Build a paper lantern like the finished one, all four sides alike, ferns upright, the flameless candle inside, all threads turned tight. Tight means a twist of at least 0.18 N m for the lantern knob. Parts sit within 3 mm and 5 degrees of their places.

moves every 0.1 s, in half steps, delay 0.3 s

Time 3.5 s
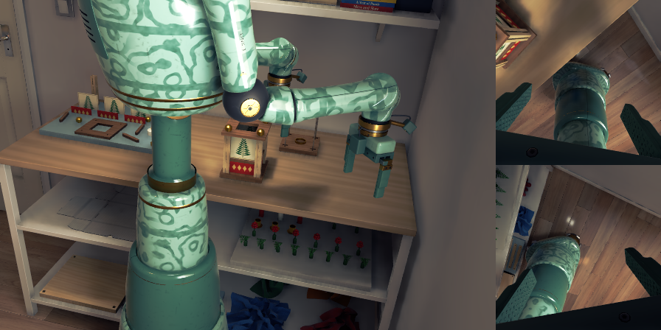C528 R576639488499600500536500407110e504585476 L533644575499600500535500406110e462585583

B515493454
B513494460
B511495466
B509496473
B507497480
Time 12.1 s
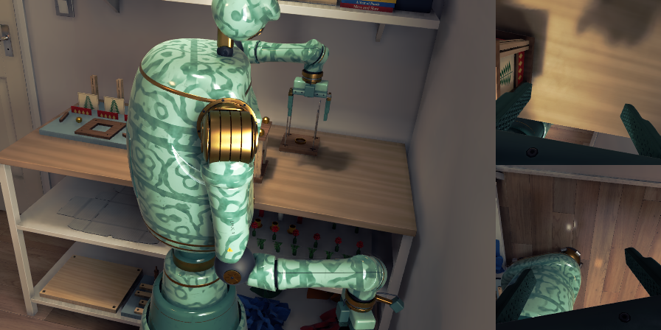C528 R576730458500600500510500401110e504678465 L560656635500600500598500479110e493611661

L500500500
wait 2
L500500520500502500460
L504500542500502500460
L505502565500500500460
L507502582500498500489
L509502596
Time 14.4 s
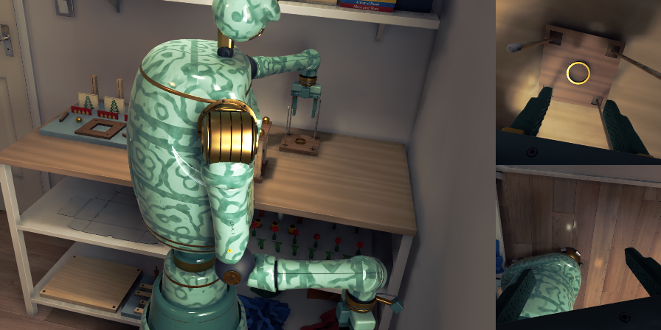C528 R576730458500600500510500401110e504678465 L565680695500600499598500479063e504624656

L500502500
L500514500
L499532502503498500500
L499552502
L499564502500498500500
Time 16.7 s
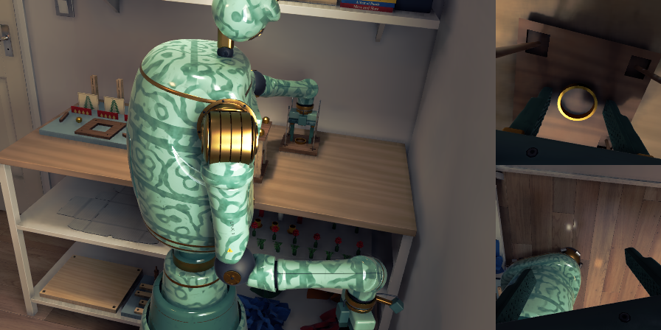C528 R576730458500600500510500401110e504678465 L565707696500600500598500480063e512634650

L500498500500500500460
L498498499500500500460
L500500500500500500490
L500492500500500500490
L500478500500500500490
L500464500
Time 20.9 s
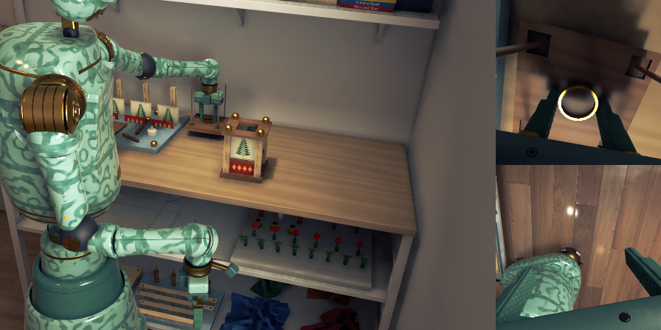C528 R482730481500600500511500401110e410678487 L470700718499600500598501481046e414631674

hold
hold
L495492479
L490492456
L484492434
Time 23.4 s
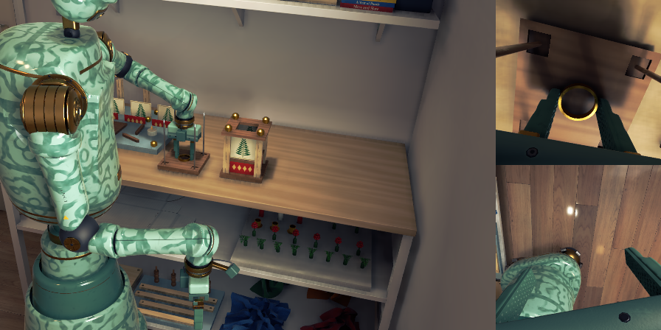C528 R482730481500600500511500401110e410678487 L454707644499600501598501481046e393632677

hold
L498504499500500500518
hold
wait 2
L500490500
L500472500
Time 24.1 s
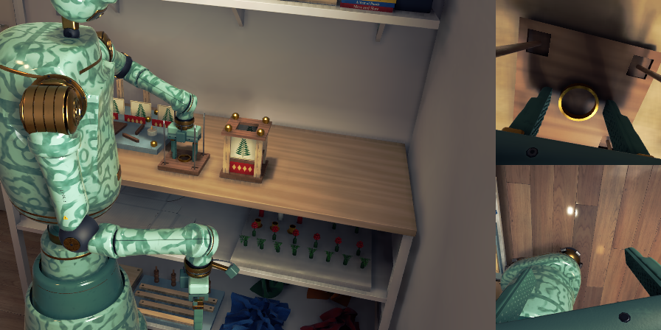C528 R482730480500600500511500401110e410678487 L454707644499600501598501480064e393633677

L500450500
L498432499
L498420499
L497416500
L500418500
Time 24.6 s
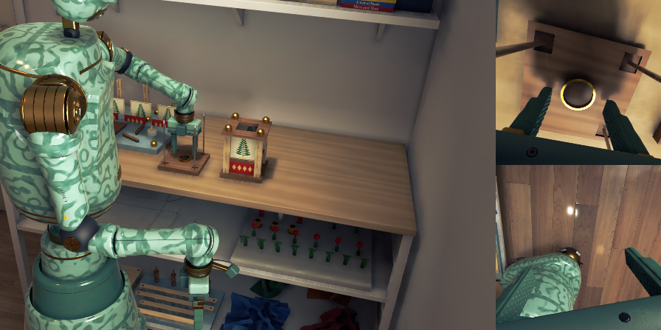C528 R482730480500600500511500401110e410678487 L454697644500600501598501481064e394626680

L502418501500504500500
L510430507502506501500
L522450514502508501500
L540466527503510500500
L557474541504514498500e530534490
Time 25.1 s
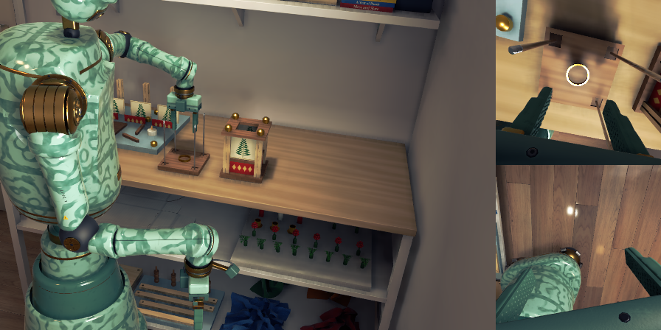C528 R482730480500600500511500401110e410678487 L455675645500600502598501478064e394614683

L562480557507518497500e530534490
L558486574507520497500e523522492
L544492589508522496500e508510496
L527498599508522496500
L509506600508520496500
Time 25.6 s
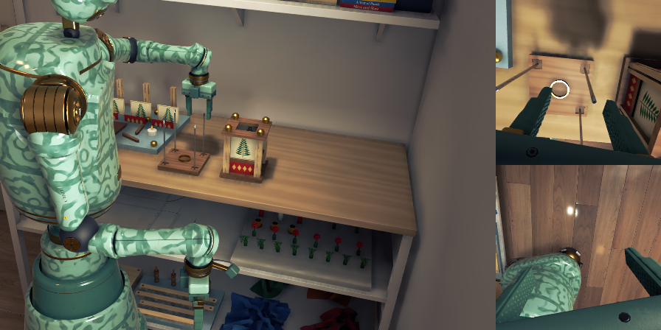C528 R482730480500600500511500401110e410678487 L468669656501600505594501466064e400620681

L495512598508520496500
L488514585508518496500
L486514567505512496500
L487518545504508498500e480490503
L492526524504506498500
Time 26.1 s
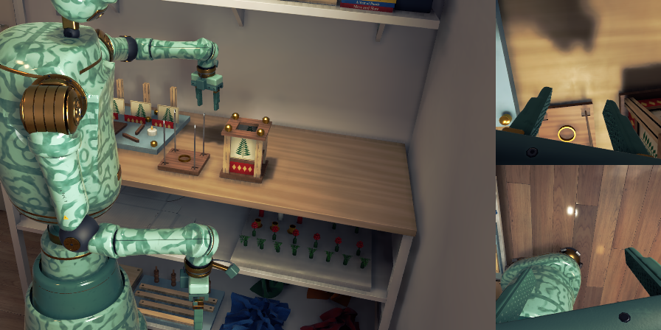C528 R482730480500600500511500401110e410678487 L471670684506599510585500447064e396617682

L496522509
L499510502
hold
hold
hold
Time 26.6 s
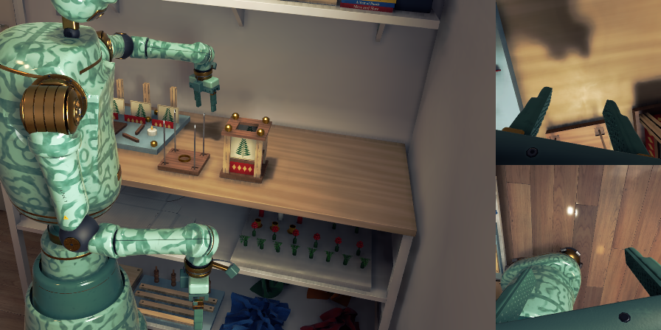C528 R482730480500600500511500401110e410678487 L469675690508599512582500443064e393617682

L500498500500502500500
B500500501
B499501509
B498502524
B497503540
B497503553
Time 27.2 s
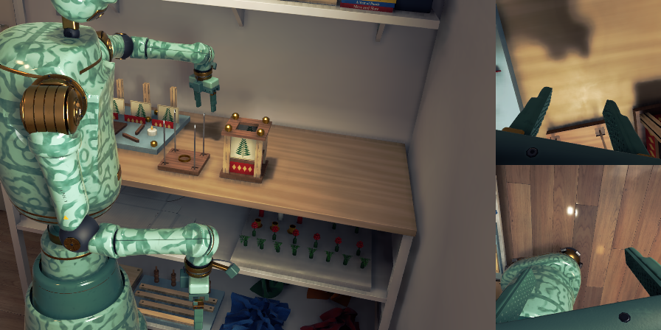C528 R483730481500600500512500401110e411678487 L468675691508599512582500443064e391617683

L497500500 B496504562
B495504566
B495504564
B496504558
B497503548
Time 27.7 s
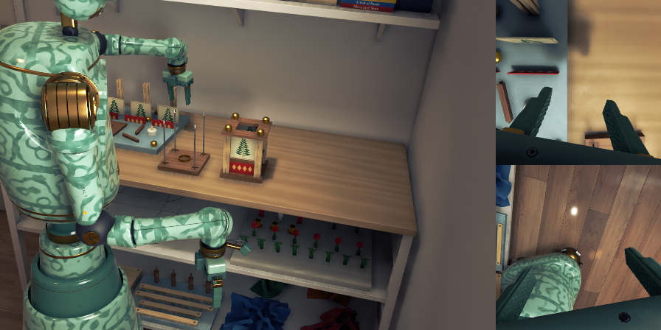C528 R491730505499600500532500405110e420678496 L434675707505599513592500461064e360617683

B498502534
B499502518
hold
hold
hold
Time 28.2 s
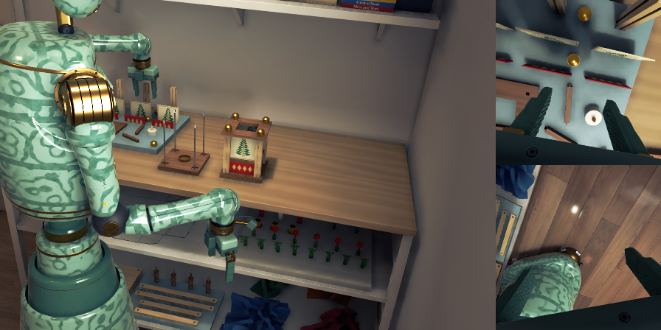C528 R494730524500600500546500411110e425678503 L406675714503599514597500476064e338616679

hold
hold
hold
L500498503
L496494519
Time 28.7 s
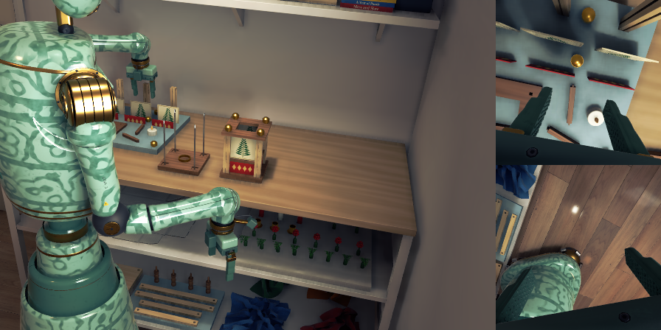C528 R494730524500600500547500412110e425678504 L405675715503599514597500476064e337617679

L493488540
L490482565
L488476585
L487472597
L485472598
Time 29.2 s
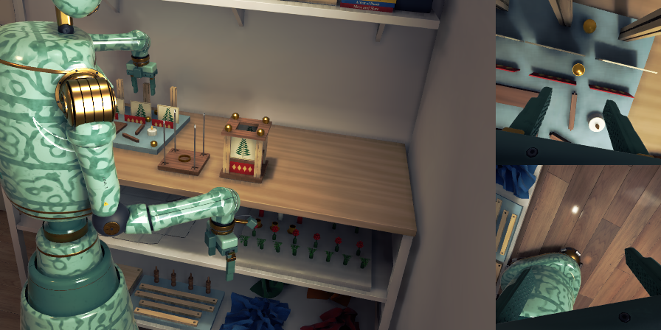C528 R494730524500600500547500412110e425678504 L404674721503599513597500476064e338618679

L488478585
L491486567
L493502544
L496516522
L499514509
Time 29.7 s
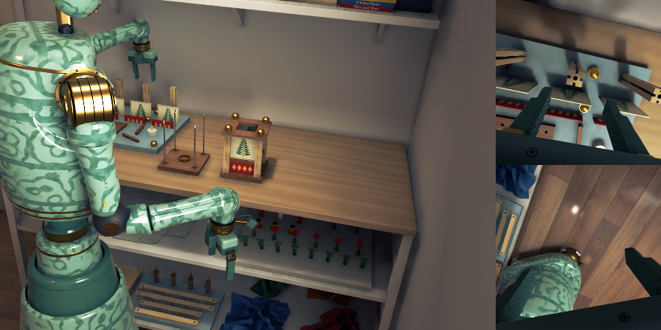C528 R494730524500600500547500412110e425678504 L401667747504599512597499476064e356622682

L499504502
hold
hold
hold
hold
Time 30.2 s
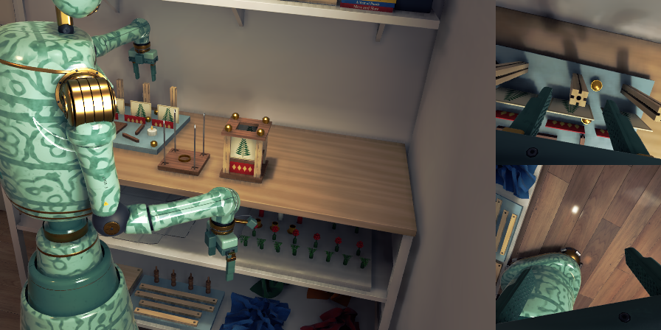C528 R494730524500600500547500412110e425678504 L400669750503599513597500476064e359623682

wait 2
L497500500
hold
L498498499
hold
L501504498500500500486
L504512501
L504526501
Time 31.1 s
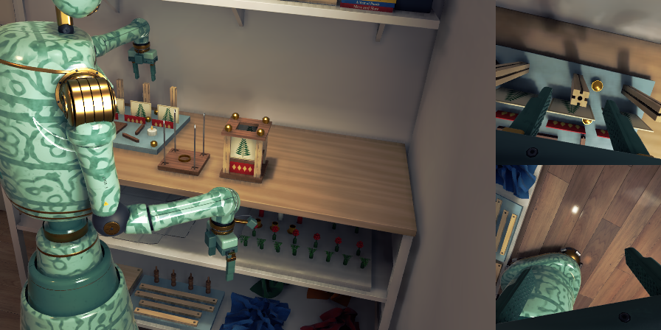C528 R494730524500600500547500412110e425678504 L400669750503599513597500476064e359623682

L503540500500502500500
L501552498
L501558498
L500552500
L500538500
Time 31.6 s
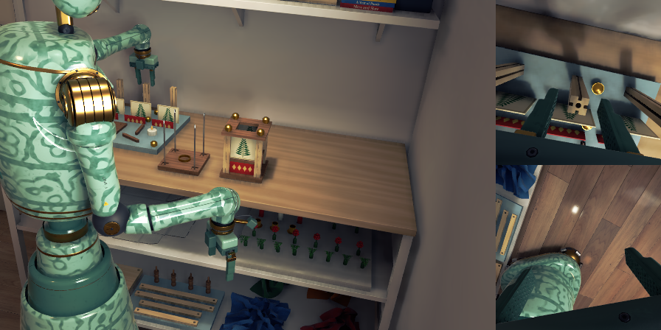C528 R494730524500600500547500412110e425678504 L401678750503599513597500475050e361626681

L500522500
hold
hold
hold
L498500499500500500460
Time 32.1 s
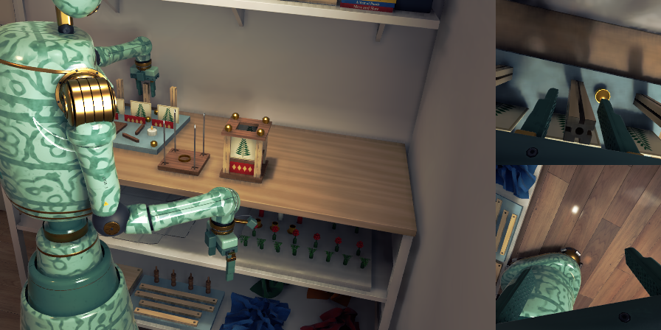C528 R494730524500600500547500412110e425678504 L401688750503599513597500475050e363629680

L498500499500500500460
L500498500500500500461
hold
L501488498
L500468500
L498450499500504500500
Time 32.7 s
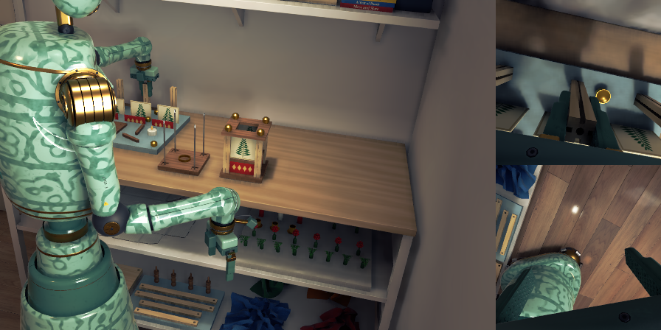C528 R494730524500600500547500412110e425678504 L401688750503599513597500475021e363629680

L500436497500510500500
L501430491500520500500
L505426484500530500500
L506432475500536500500
L509444464500536500500
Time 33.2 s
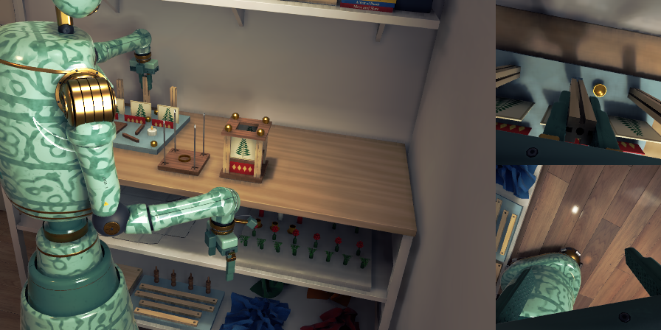C528 R494730524500600500547500412110e425678504 L401676750504599513595501470021e359625682

L511456454500536500500
L516468445498538499500
L517480439497538500500
L519488432497538500500
L522490429498538499500
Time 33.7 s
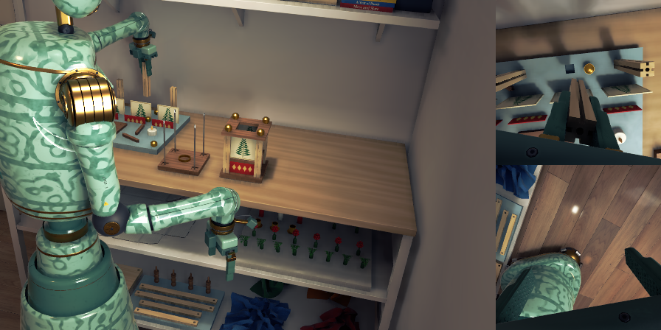C528 R494730524499600500547500412110e425678504 L404660740508599512580501440021e350620682

L522490429500538500500e478494496
L522488432500536500500
L525486434497536500500
L527484436497538500500
L529482437498538499500
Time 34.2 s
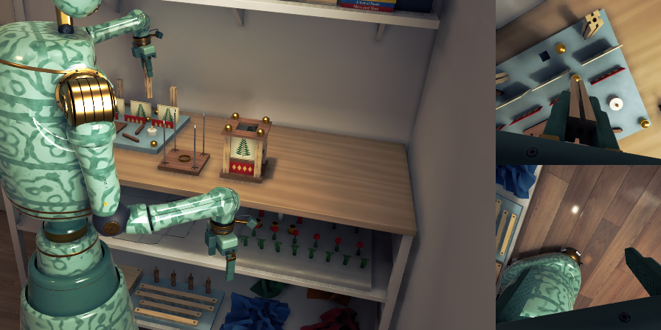C528 R494730524500600500547500411110e425678504 L410657722511599509554501416021e342617681

L531480441498538499500
L532478442500536500500
L534476443500536500500
L533476445500538500500
L533472447500538500500e536512504
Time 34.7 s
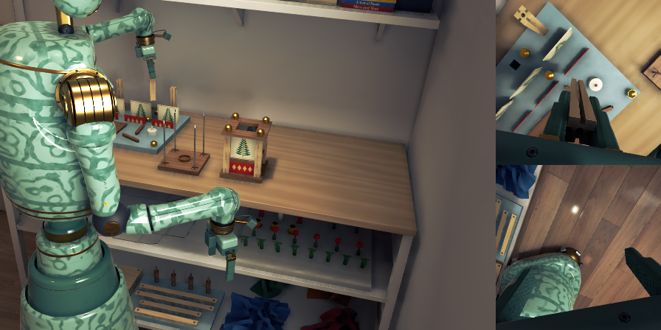C528 R494730524500600500547500412110e425678504 L418652705513599504521501402021e345617682

L536470450497536500500e545510506
L538470451499536502500e548502505
L538468451500536500500
L540466452500536500500e547482507
L540466455500536500500e544474507
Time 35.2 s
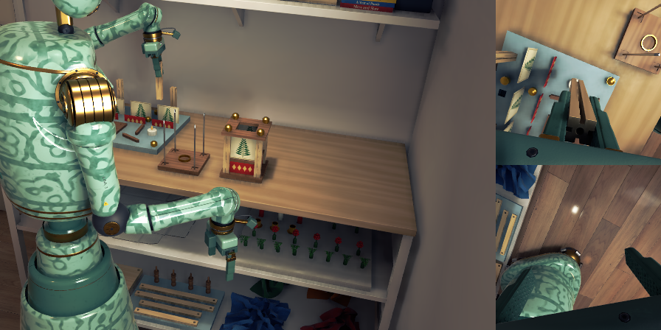C528 R494730524500600500547500412110e425678504 L427644691513599498485500401021e356619683

L542464456498538499500e545470506
L542462456498538499500e546466504
L542462459500536500500e549464501
L542460459501536498500e551464498
L544458460500536500500e552456496
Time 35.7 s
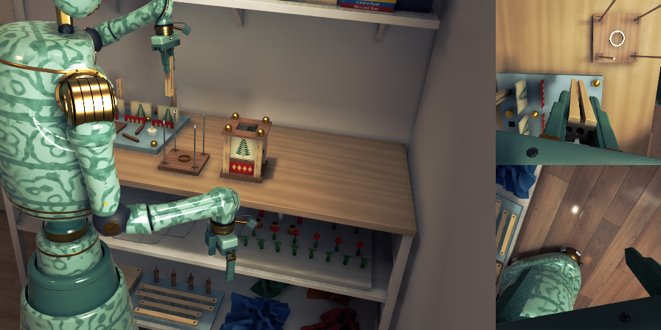C528 R494730524500600500547500412110e425678504 L438636679512599494454500411021e366614685

L545460461500536500500e552456493
L544462463498536499500e547458490
L542468466498536499500e547462487
L538474468501536498500e546466484
L537482470501536498500e542472483
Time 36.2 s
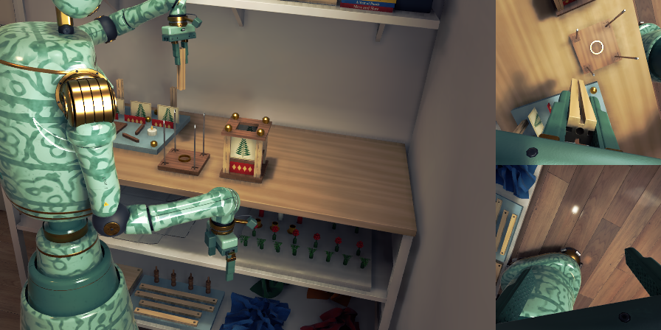C528 R494730524500600500547500412110e425679504 L452624667508599490424500435021e384600683

L536490471500536500500e540484482
L532500474500536500500e533492485
L528512476500536500500e533498485
L525518479501536498500e529512487
L521530481500536497500
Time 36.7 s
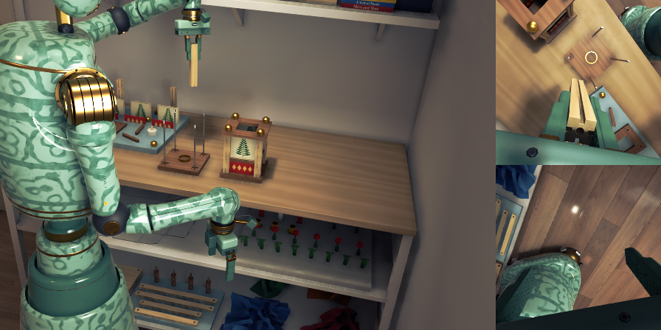C528 R494730524500600500547500412110e425678504 L461619660505599487407500463021e394594679

L518542486498536499500
L513552489500536500500
L509560491500532500500
L505554494500526500500
L501542498501518498500
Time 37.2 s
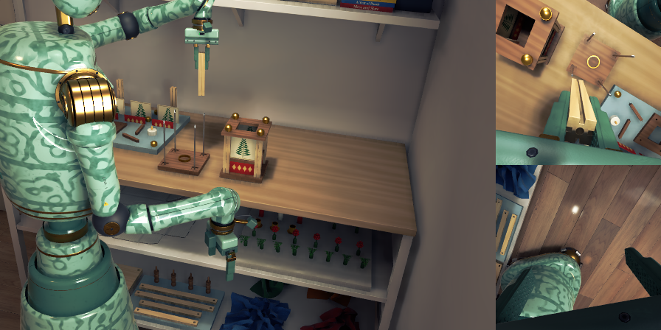C528 R494730524500600500547500412110e425678504 L469628654500599486400500501021e403601675

L498526499501512498500
L498510499
hold
hold
L503506502500498503500
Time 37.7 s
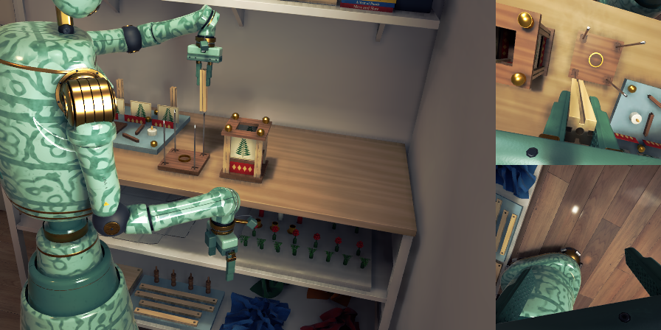C528 R494730524500600500547500412110e425678504 L469640653498599486402500520021e404609674

L505510506
L504512505
L502512501
L498512499
L498512499
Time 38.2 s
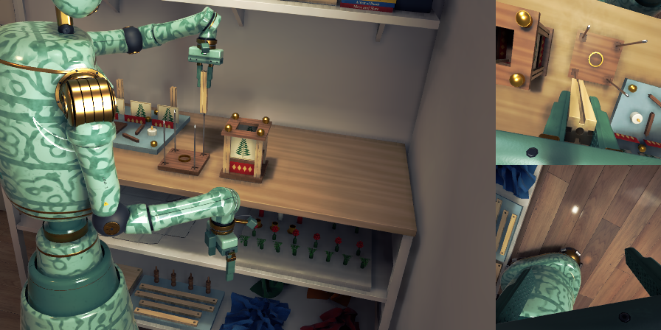C528 R494730524500600500547500412110e425678504 L470641654496599487402499520021e405609674

L500512500
L500512500
hold
L498502499
hold
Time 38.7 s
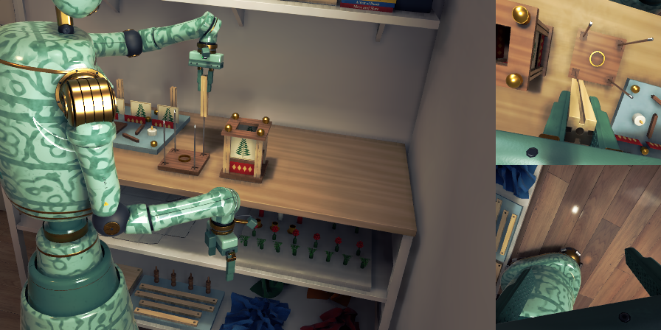C528 R494730524500600500547500412110e425678504 L471645654496599487402499519021e404612673

hold
L499520502
L499544502
L500564500e495554489
L498578499
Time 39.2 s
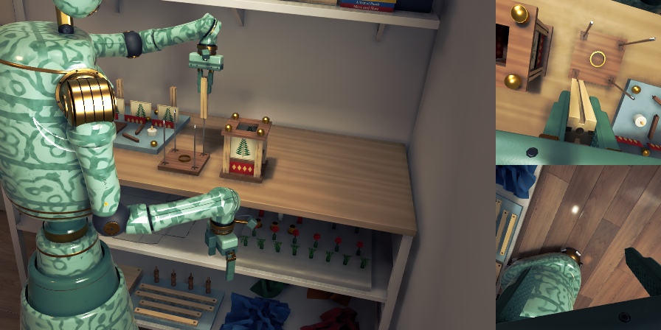C528 R494730524500600500547500412110e425678504 L470647654497599487402499519021e404613673

L498586499
L500586500500500500500
L498584499
L498576499
L500558500
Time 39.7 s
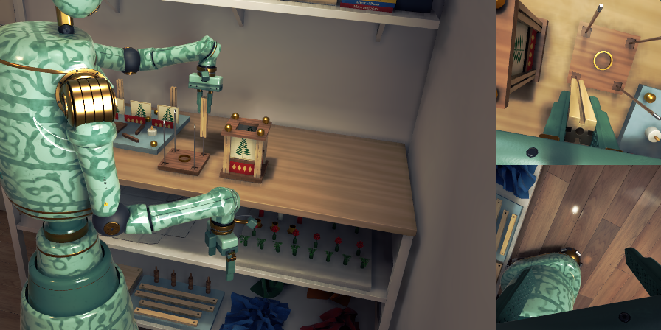C528 R494730524500600500547500412110e425679504 L470667654496599486402499520021e402626670

L500538500
L498524499
L498516499
hold
hold
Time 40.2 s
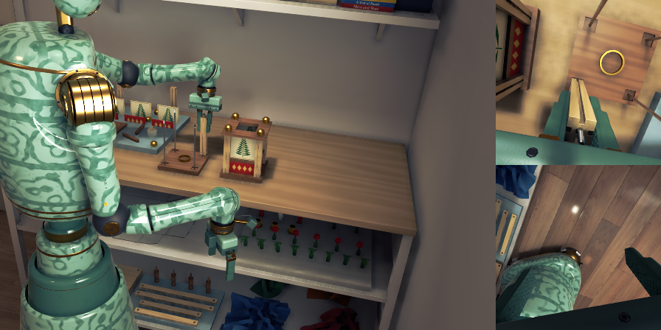C528 R494730524500600500547500412110e425678504 L470684654496599486402499520021e401638666

L498502499500500500528
hold
L500500500
hold
L500494500
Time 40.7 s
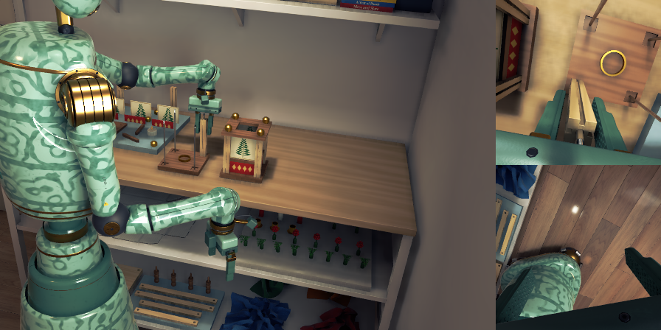C528 R494730524499600500547500412110e425679504 L470686654496599486402499519049e400638665

L498478499
L498458499
L500442500e506474512
L498434499500498500500e508468513
L498442499500494500500
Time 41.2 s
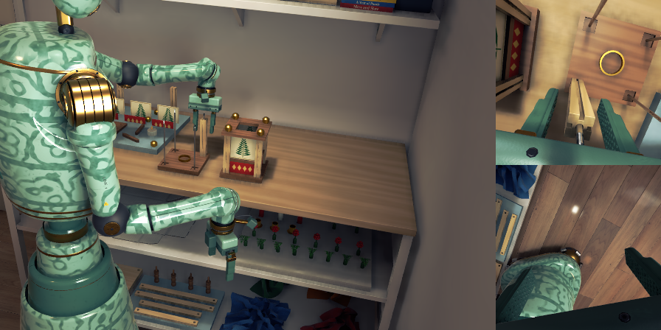C528 R494730524500600500547500412110e425678504 L470681654496599486402499520049e401636667

L499454502500490500500
L499456502499482502500
L499452504499474502500
L497450508500468500500
L495452511500464500500
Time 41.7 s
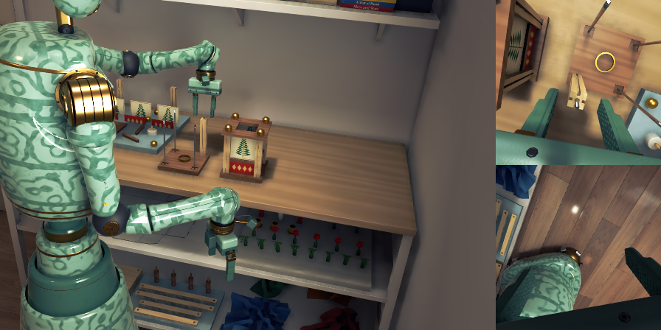C528 R494730524500600500547500412110e425678504 L470667654497599486401499513049e401629670

L493458517500464500500
L491464519498466499500
L490468520498464499500
L488472523500464500500
L488476526500466500500
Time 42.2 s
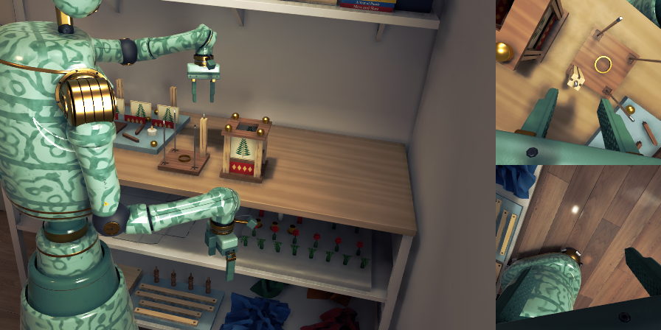C528 R494730524499600500547500412110e425678504 L469654658502599486402499478049e398618675

L489480529500466500500
L486486532499464502500
L485490534500464500500
L483494537500464500500
L483496537500464500500
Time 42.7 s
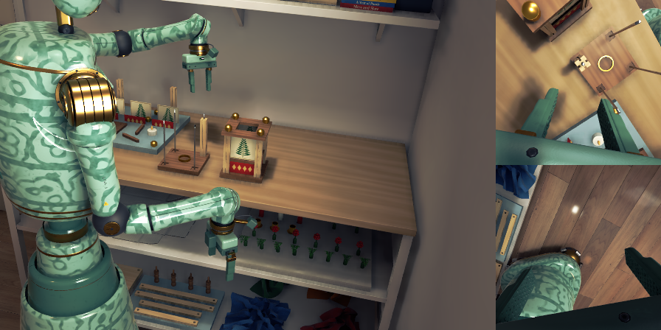C528 R494730524499600500547500412110e425678504 L466648665507599488416499446049e392613679

L483500540500466500500e477500508
L482504541500466500500e475504507
L481506543500464500500
L480506545500464500500
L480508545500464500500
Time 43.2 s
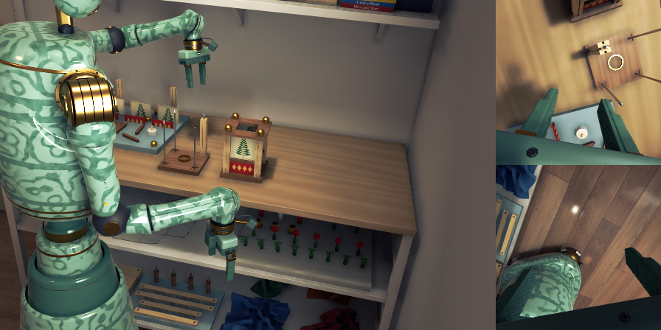C528 R494730524500600500547500412110e425678504 L461648676511599491439499421049e385612682

L480508545500464500500
L480508545500466500500
L480510545500466500500
L478508544500464500500
L480508545503464500500
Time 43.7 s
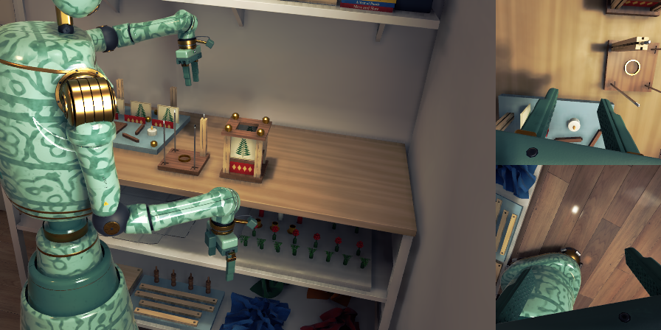C528 R494730524500600500547500412110e425678504 L455650689513599495470499405049e378611684

L480508545501466498500
L480508545500466500500
L480508545500464500500
L480508545500464500500
L478508544500464500500
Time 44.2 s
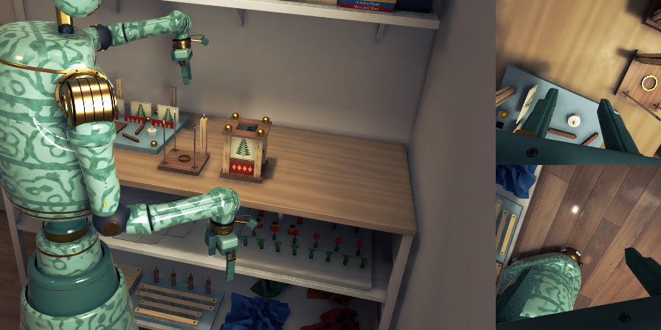C528 R494730524500600500547500412110e425678504 L450652700514599499500499400049e373611684

L477508545502464501500
L480508545500466500500
L480508545500466500500
L478510544500464500500
L478508544500464500500
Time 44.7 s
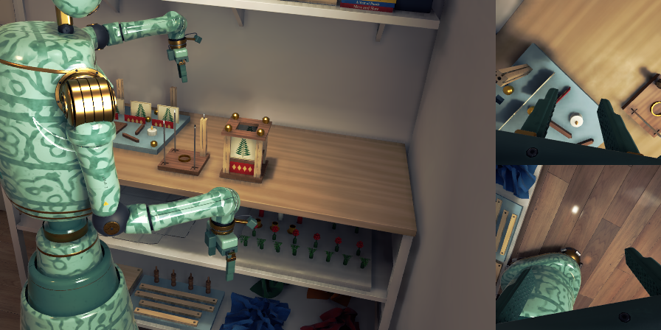C528 R494730524500600500547500412110e425678504 L444655714513599505538499407049e370611685

L479508546502464501500
L480508545503464500500
L478508544501464498500
L478508544500464500500
L480508545500466500500
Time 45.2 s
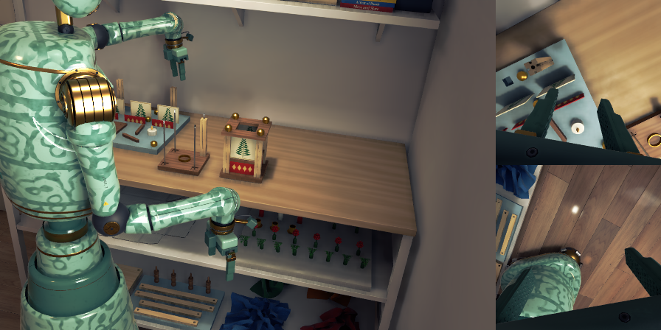C528 R494730524500600500547500412110e425678504 L439658725510599509565500424049e370610685

L481510543500466500500
L482516539502464501500
L484524533502464501500
L487530525501468498500
L491534516501472498500
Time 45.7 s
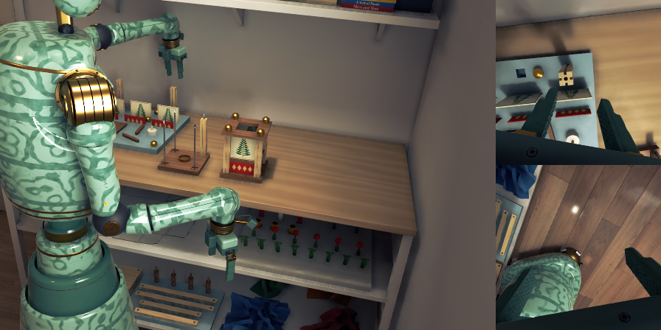C528 R494730524500600500547500412110e425678504 L433661738507599512587500450049e373610684

L494530508500478500500
L498522503500486500500
L500510500502494501500
L498502499
L498500499500500500500
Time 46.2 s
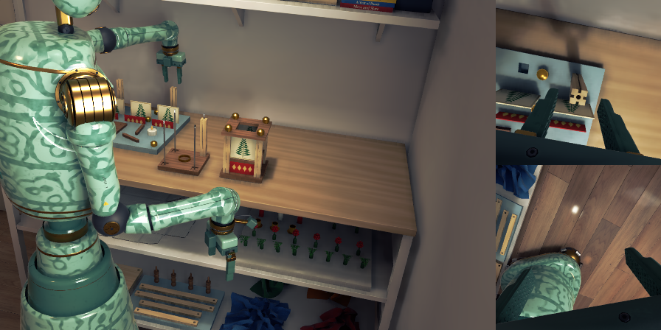C528 R494730524500600500547500412110e425678504 L430670743504599513597500475049e378613683

hold
L501498498
L501500498
L503518500
L504540498
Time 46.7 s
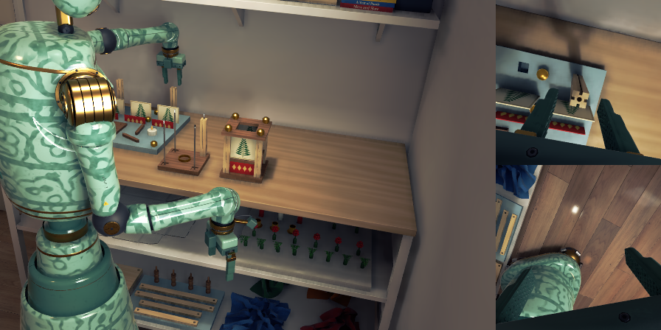C528 R494730524500600500547500412110e425678504 L430670743503599514597500476049e378613683

L503560500
L502568501
L500556500
L500538500
L498518499
